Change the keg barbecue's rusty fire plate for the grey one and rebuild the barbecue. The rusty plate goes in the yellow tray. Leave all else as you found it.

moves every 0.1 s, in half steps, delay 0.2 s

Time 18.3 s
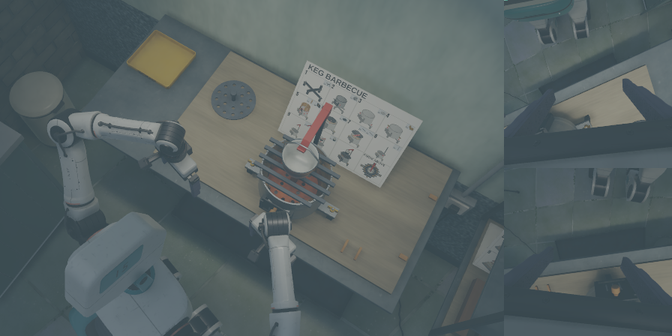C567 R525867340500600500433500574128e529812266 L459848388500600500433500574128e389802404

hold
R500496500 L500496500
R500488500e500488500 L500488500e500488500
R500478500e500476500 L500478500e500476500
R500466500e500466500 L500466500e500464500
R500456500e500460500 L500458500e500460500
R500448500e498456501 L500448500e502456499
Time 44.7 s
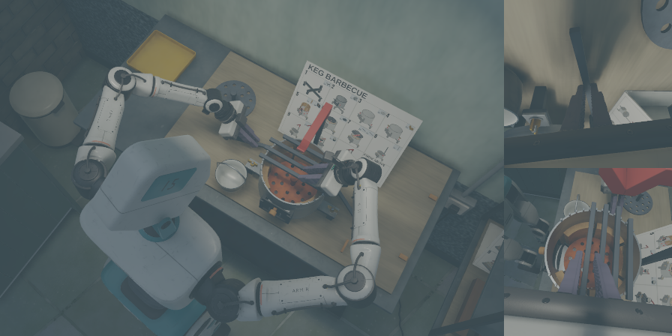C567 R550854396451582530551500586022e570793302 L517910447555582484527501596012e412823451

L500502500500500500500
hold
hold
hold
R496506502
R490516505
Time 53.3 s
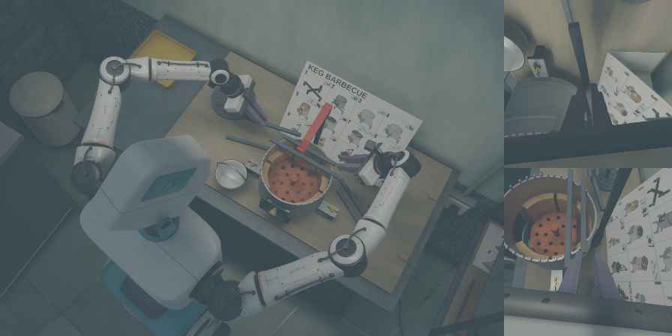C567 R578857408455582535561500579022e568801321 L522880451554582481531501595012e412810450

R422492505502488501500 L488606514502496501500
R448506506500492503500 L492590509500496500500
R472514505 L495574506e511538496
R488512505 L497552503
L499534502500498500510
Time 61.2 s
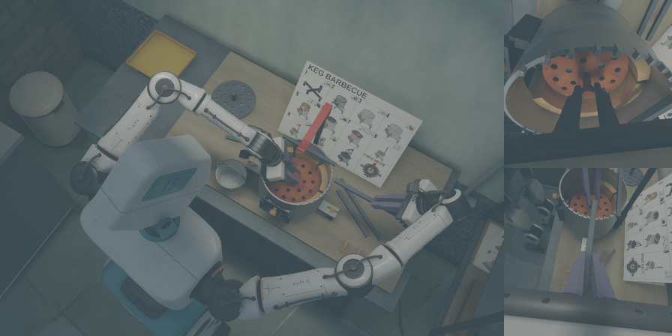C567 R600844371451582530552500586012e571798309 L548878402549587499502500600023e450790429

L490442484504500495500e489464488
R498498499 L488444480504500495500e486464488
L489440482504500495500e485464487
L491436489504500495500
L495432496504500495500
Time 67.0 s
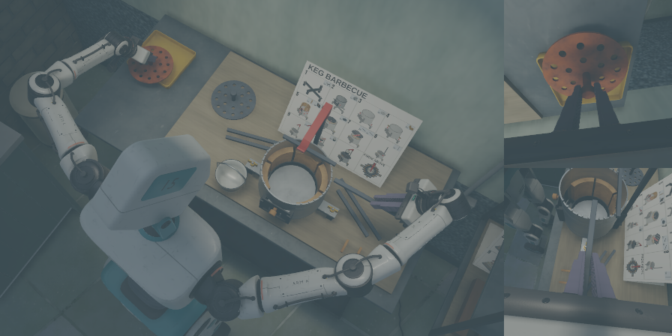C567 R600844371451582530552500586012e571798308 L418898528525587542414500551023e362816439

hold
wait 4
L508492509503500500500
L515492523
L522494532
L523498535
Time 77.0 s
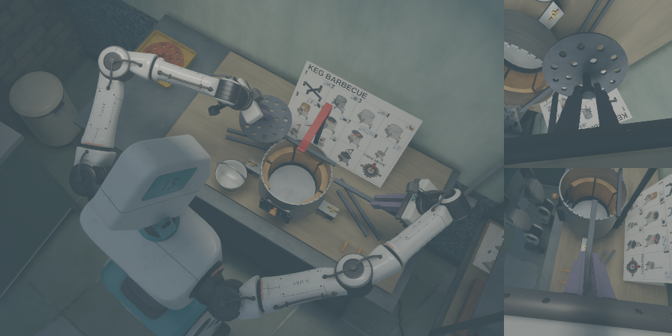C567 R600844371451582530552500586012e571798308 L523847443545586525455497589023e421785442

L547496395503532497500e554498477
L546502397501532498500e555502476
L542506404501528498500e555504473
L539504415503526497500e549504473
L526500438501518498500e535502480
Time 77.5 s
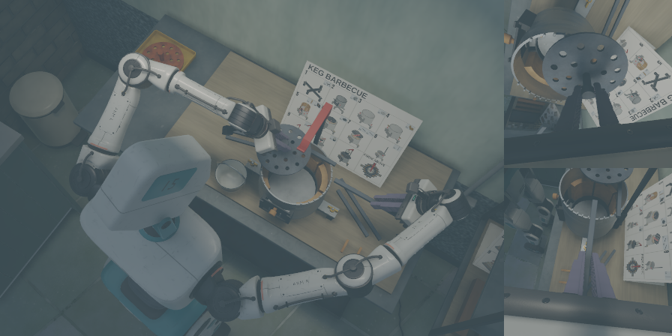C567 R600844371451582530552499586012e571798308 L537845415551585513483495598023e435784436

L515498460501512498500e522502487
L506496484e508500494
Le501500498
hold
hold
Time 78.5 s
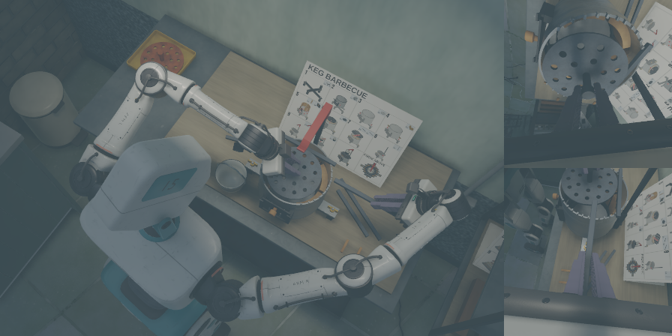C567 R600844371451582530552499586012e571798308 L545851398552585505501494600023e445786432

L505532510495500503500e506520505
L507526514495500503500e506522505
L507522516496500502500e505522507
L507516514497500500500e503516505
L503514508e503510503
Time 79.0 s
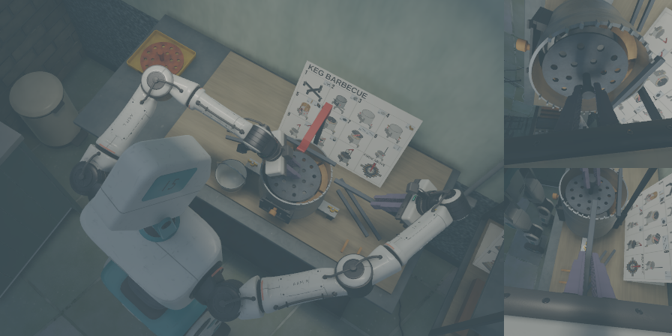C567 R600844371451582530552500586012e571798308 L547862400549587501501498600023e447792433

L499518502e502508501
L498524499e502508501
L497534497
L497542497
L496546499
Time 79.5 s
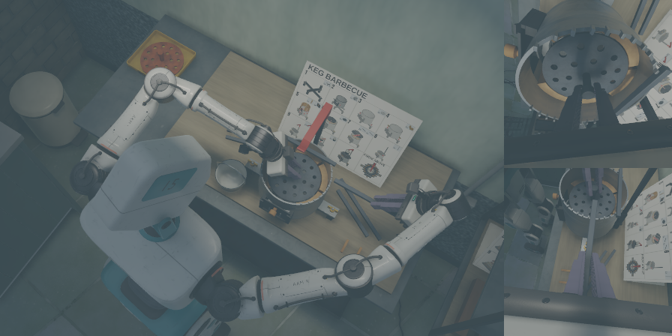C567 R600844371451582530552500586012e571798308 L548869402549587500501499600023e448796434

L497544500
L497536500
L497528500
L498514499e504506498
L497508500e501498498
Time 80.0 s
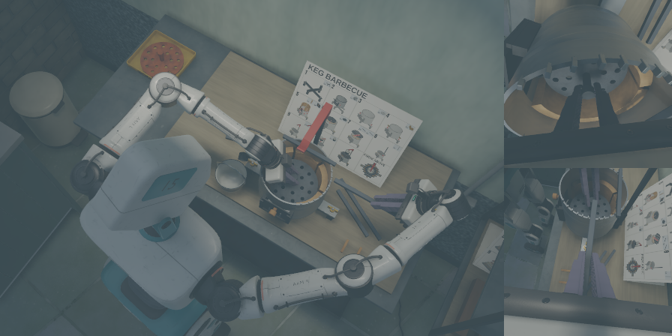C567 R600844371451582530552499586012e571798308 L548882402549587500501499600023e450803435

hold
hold
L498494499
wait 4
L497496497
hold
hold
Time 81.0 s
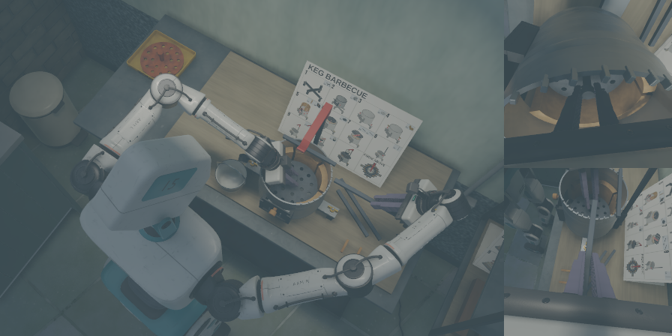C567 R600844371451582530552499586012e571798308 L548884402549587500501499600023e450804434

hold
L500500500500500500521
hold
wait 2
L497500500
L493492499
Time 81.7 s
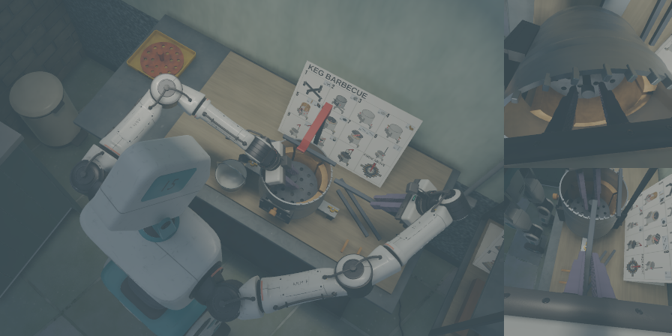C567 R600844371451582530552499586012e571798308 L548884402550587500501499600040e450804434

R499498502 L487480500
R491498508499498502500 L476460501
R480500517 L466442500
R463504531499500502500 L460432500
R448504545497502503500 L459428502e460454510
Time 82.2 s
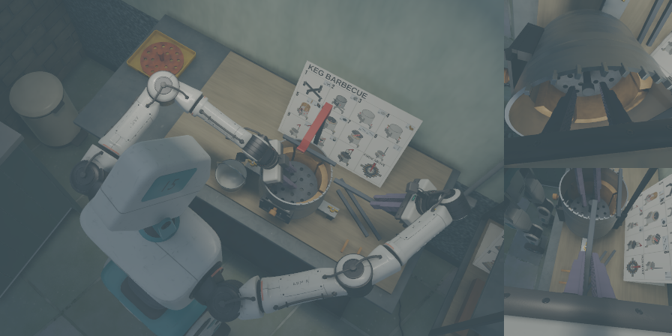C567 R599844371451582529551500586012e571798309 L545879402549587500501499600044e448801436

R436506556496500505500 L457428508500502500500e451454511
R429508565496500505500 L450434518500504500477
R425510567495500503500e492488522 L445452540498506499500
R425508567495500503500e490486531 L443472561498508499500
R426510568496500505500e490492536 L444494575500512497500
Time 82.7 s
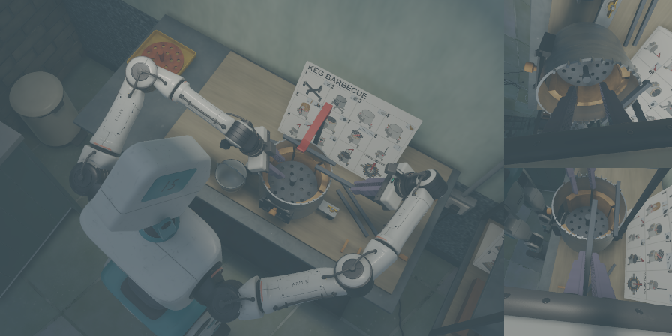C567 R584846384449582526551504586012e570796309 L533861404550587500502499600044e434790440

R426514568496500505500 L451514582498512496500
R427516567495500503500 L463538581498512496500
R429516565495500503500 L475556579500510497500
R439524556492500506500 L486568572500510497500
R455530540491500508500 L493574567500508497500
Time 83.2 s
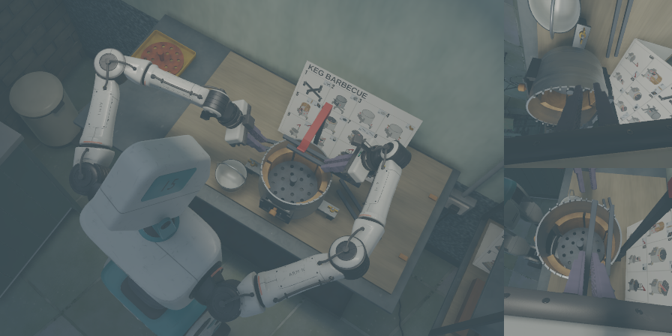C567 R564850402447582522551510585012e567795320 L519861423553585493513500599021e412798448

R475530523492500506500 L495580564500508497500
R491524508493500505500 L498580561500508497500e496546505
R500512500 L503582558500508497500e503548503
L506582555500508497500e510548501
L505578549500506497500
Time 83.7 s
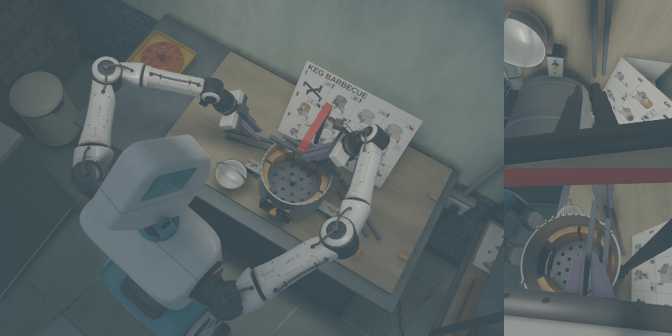C567 R553857412443581516550519584012e563799332 L517879440554583488520500598021e406812451

L505566544501504496500
L504546529503504497500
L503528518
L502512510
L500504503500500500500
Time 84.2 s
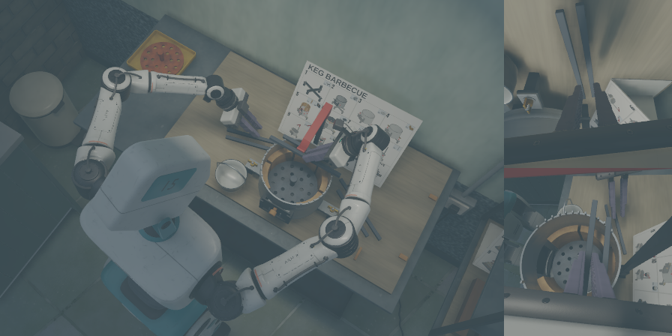C567 R554858412443580515550520584012e563800332 L518900454555582484527500596021e410825451

hold
hold
R500504500499502502500 L500510500
R500510500 L500524500
R500512500 L500542500
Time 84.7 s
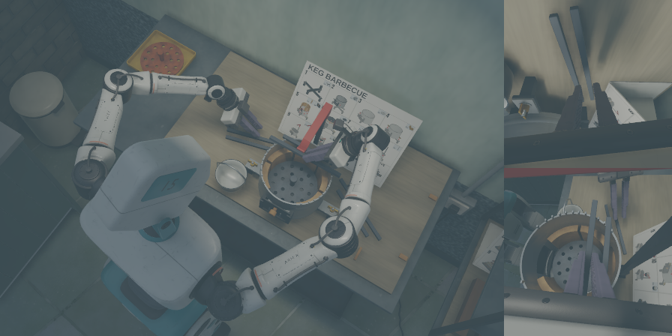C567 R554858412443580515550520584012e563800332 L519902455555582484527500596021e410826450

R502510501 L502552501
R502506504 L500546500
R503502505 L500530500500498500479
R502502504508500497500e505488485 L500514500
R503502503516500490500 L500506500
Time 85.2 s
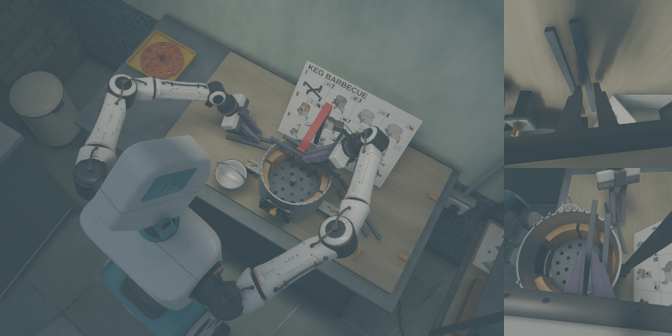C567 R554861412442580515551521584012e563801333 L519912455555582484528500596021e412832449

R503502503522502487500
R503504503524502487500
R503502500518500491500
R501500498508500497500
hold
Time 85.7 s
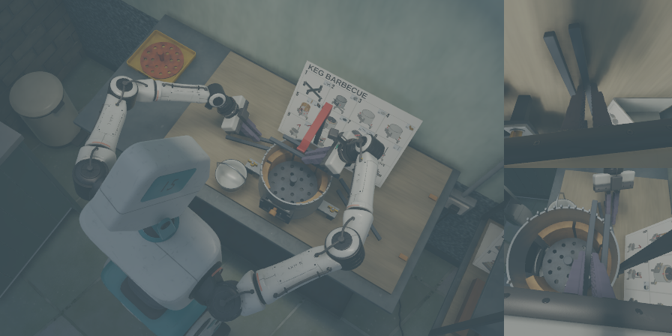C567 R554862412449582526552505585012e567798323 L519914455555582484527500596011e413833449

R498500499501500498500
hold
hold
hold
hold
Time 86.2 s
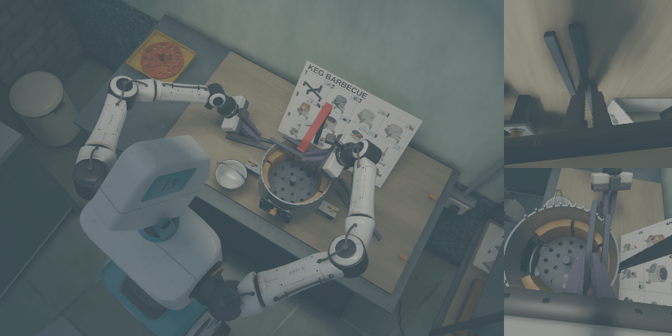C567 R554862412451582530552500586012e568797320 L519914455555582484527500596012e413833449

R500500500500500500510
hold
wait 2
R504496498 L500494500
R510486495 L500482500
R518472489 L503456497e495470506
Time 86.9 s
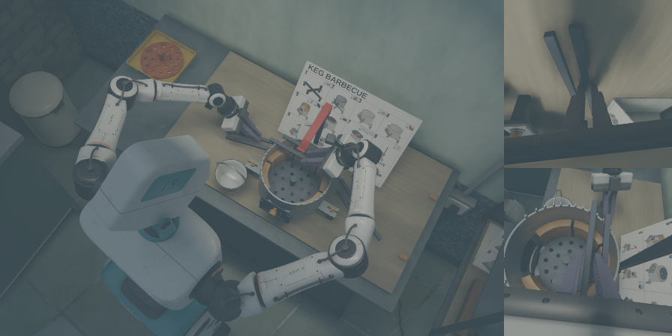C567 R554862412451582530552500586022e568797320 L519914455555582484527500596012e413833449

R530458481 L506426492500502500500e494454508
R550462469500506500500 L509406484500504500500e496450507
R572480459500514500500 L514396478497504500500e496452505
R584500454499518502500 L516392475497504500500e503452503
R588512452500520500500 L515392473497504500500e507454501
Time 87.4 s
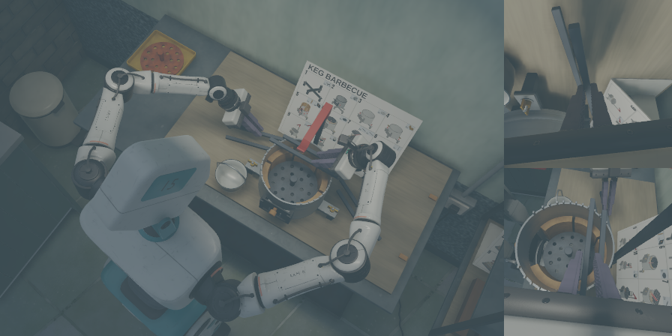C567 R563854407452582531555500584022e568795317 L520898452555582484528500596012e412825451

R586526455500522500500 L515394473497506500500e507450498
R580544458500524500500 L515394473497506500500
R573562467500524500500 L516394475497504500500
R563574475498522499500 L515392473497504500500
R554584480498520499500 L520402462497506500500e525456490
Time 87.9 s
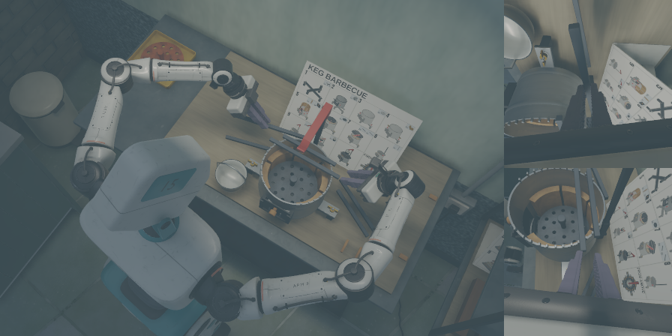C567 R586861395459581541570500571022e571799306 L524869445553582480532503595012e413811450

R550588482500520500500 L529420441494510500500e537464487
R547590485501518498500 L539446420493514502500e551472483
R544592488501516498500 L547472408492516503500
R539590488500514500500 L553496406493514502500
R535582490498514499500 L558514407493512502500
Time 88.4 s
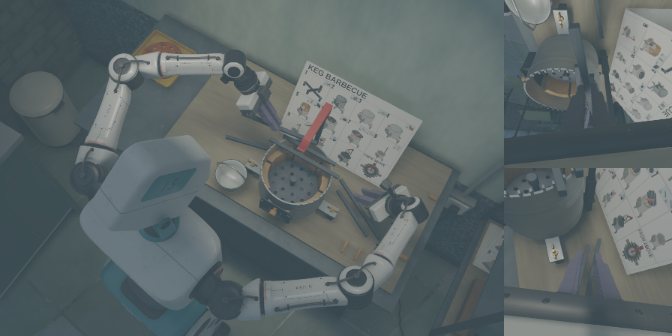C567 R599882391466582547581501558022e574810304 L530849432550582472539507592012e422801447

R526564494500512497500 L554526415493510502500e567514473
R517540496 L548534425490510502500e563518472
R508520497500504500500 L533534449489506504500
R503508500 L515532479489502504500
L503520497493500502500
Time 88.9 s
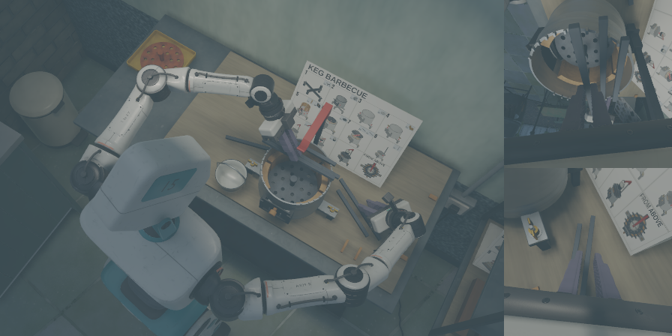C567 R607902388471582550587500549022e573821307 L546854407542581460550516585012e441804440

L499508502
hold
hold
hold
hold
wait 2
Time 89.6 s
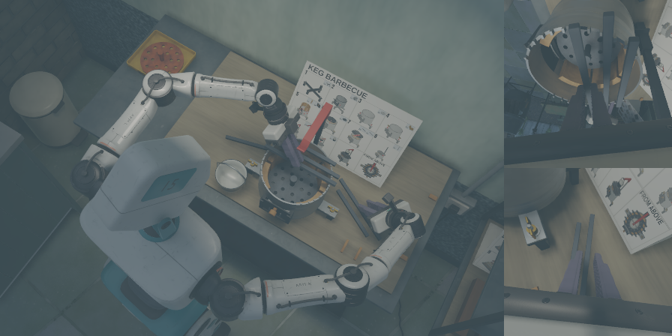C567 R607902388472582550587501549022e573822307 L547858406541580456550520584012e445808439

hold
R500512500 L500504503
R500524500 L500510503497502500500
R500542500 L502512501
R500552500 L500510500
R500546500501498498500 L502506501
R500532500501498498478 L503504505501500498500
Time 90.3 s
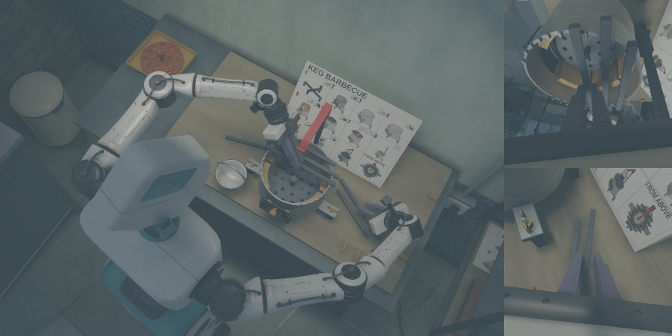C567 R607909388471582550587501549022e573825309 L547860406540580455550522584012e445809439

R501516498 L502504504510500495500
R500504500 L502504504516500490500
L500502506522500487500
L499502504522500487500e477474509
L499502502516500490500
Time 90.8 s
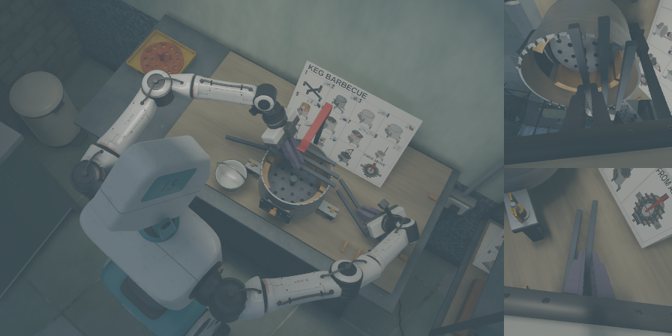C567 R607915388471582550587500550012e571831312 L548861406543581460551514585012e444809440

L497502500
L497502500501500498500
hold
hold
L500502500500500500510
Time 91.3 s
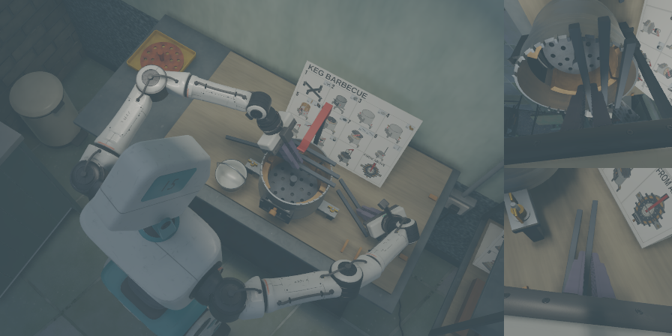C567 R607915388471582550587500550012e571831312 L547862406549582470551501586012e440805441

hold
hold
hold
R500498500 L500498500
R500488500 L495488503
R500472500 L485476508
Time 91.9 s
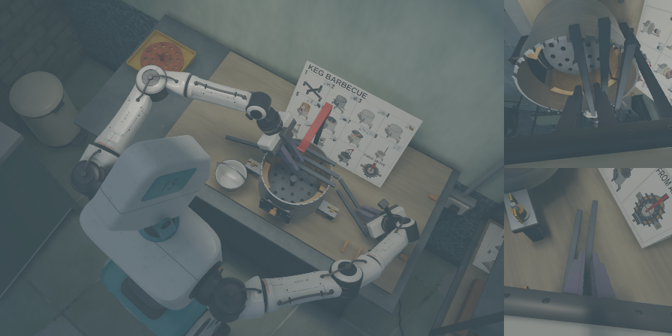C567 R607915388471582550587500550012e571831312 L547862407549582470551500586022e440805441

R498446506e509458489 L469460521
R495426509500498500500 L453454534500498500500
R487408515499496502500 L438468555500494500500e432482524
R482402521499494502500 L428492570500490500500
R482400524499492502500 L425516576500488500500
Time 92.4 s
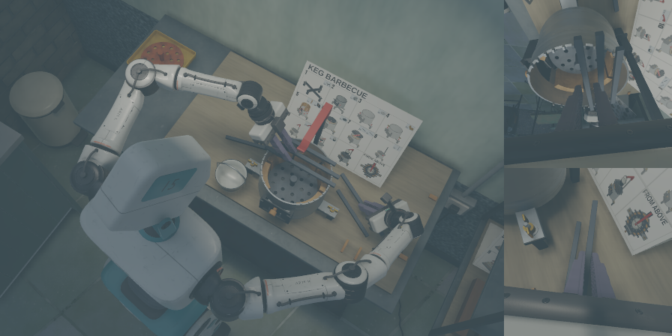C567 R606902389471582549586500550012e573823309 L540854412550582471550500586022e434802444

R482400524499492502500 L428536575500488503500
R481400523500492503500 L440558570500488503500e435524515
R478400523500492503500 L454578560500490500500e448532511
R466404521499490502500 L467590554500490500500e464540509
R452410519497488503500 L476596550500490500500e476542506
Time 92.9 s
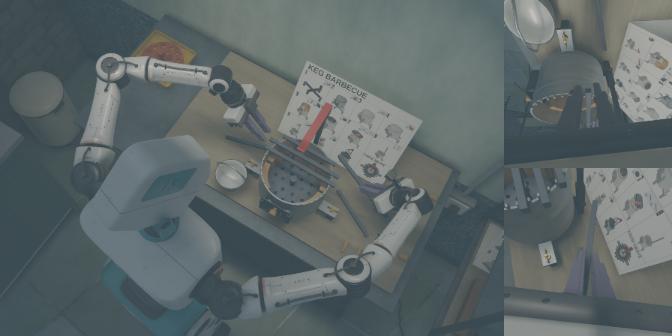C567 R602878395467582546583502556012e573810310 L522861430552582476541500591022e412805450

R436422516499484504500 L485600542500490500500
R424432512499482504500 L492602538502490501500
R414444508496480505500 L498598533502490501500
R405454503496480505500 L502586528500492500500e514538499
R398474500498478506500e494472495 L500564521500494500500
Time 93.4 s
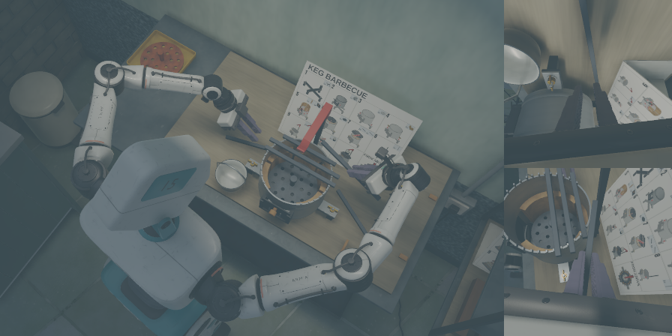C567 R585854400459583539574505567012e570798312 L516889444554582482532500595022e406817451

R396488496496478507500 L500538513
R395502494495478506500 L500516506
R399514493495478506500
R413524494494480508500
R431532494492484509500 L500500500
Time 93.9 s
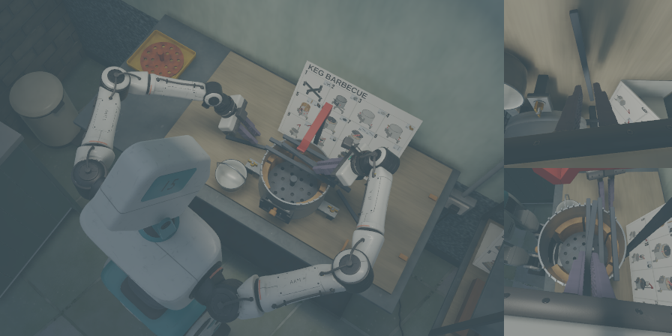C567 R560850399450582527561511579012e568791310 L517902448555582483528501596022e409824451

R461530496492492509500
R486524498492498506500
R498512499
hold
hold
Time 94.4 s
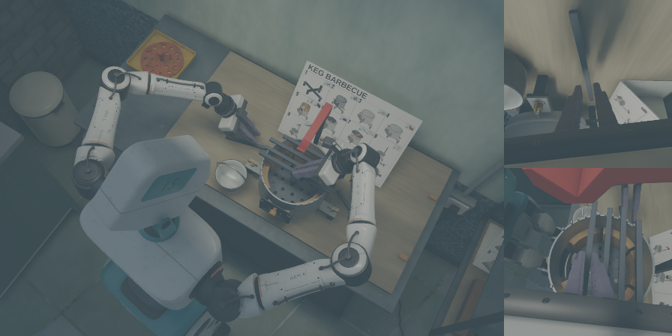C567 R545857398442580515550520584012e568794315 L517902448555582483528500596022e409824451

hold
R502506501 L501510498
R502512501 L501524498
R502514501 L498542499
R502510501 L498552499501498498500
R500506503 L498546499
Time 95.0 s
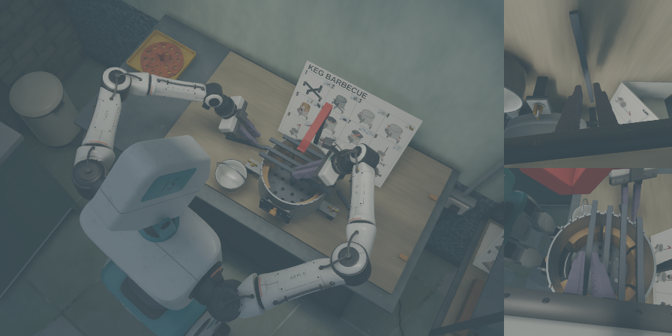C567 R545859398442580515550521584012e569795315 L517904448555582483528501596022e409825451

R502502504502500501500 L500530500500500500478
R502502504508500497500e501492490 L500514500500500500500
R503502503516500490500
R503502503523500485500
R503504503523500485500
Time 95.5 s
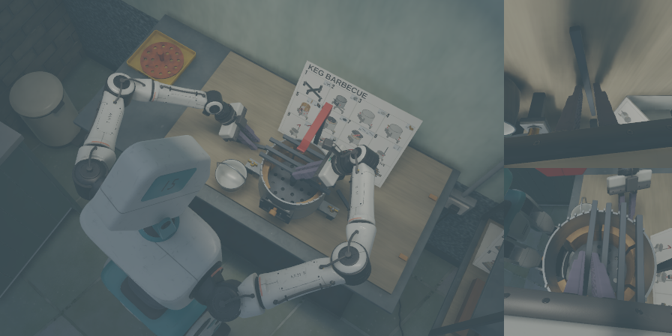C567 R546861399442580515550520584012e569795315 L517914447555582484528500596022e411830450

R502502501516500490500
R501500498508500497500
hold
R500500500
hold
